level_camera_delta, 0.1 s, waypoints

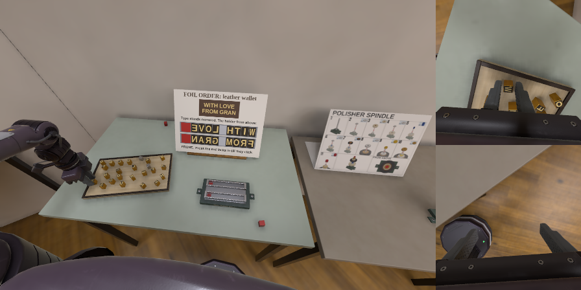R 661 569 -38, 0 100 0, 83 0 -56, 110. L -538 614 339, -1 100 0, -32 -1 95, 24. Base. Head 11 49. Camera 656, 0 75 66, 100 0 0

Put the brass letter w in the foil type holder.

R501500500499500500500 L500502500499500499500 B500500500 E499500
